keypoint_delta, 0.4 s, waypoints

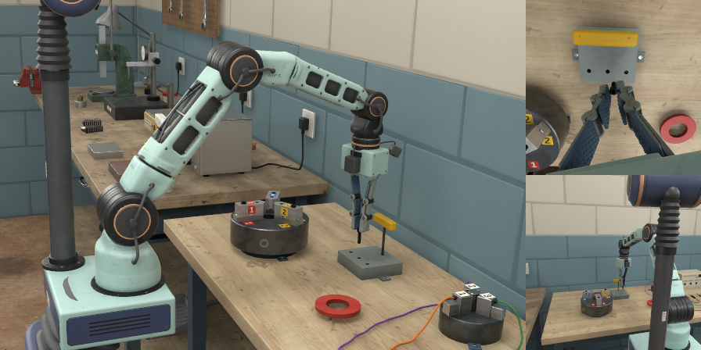R 245 563 1639, 0 100 0, 64 0 -77, 12. Base. Camera 690, 1 27 96, 100 -3 0

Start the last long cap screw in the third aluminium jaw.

R451480550498500479498500521 B500500500
